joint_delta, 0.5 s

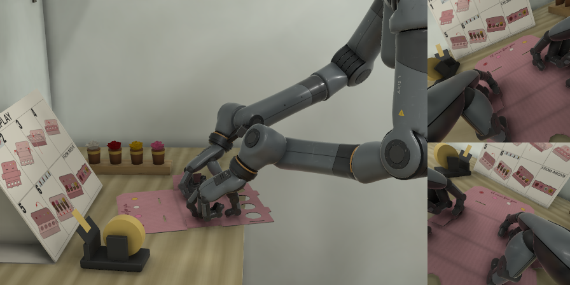R joints 24 24 -54 80 38 -38 27, 529 -2 1, -20 28 -94, 89 44 -5, 28, tips 17 16 108, 27 77 109, 6 44 75, -13 41 66. L joints -7 14 -38 94 -24 -58 79, 471 113 5, 6 -20 -98, -89 -45 4, 28, tips 17 -15 108, 27 -76 108, 6 -44 75, -13 -40 67. Torso joints 792. Base. Camera 96 1430 618, 26 -92 -30, -96 -27 -1

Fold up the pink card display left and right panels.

R505495496483507500495508t499497500i501510503m500500500r500500500 L497503504522511483486501t500500500i500499502m500499500r500500500 T499
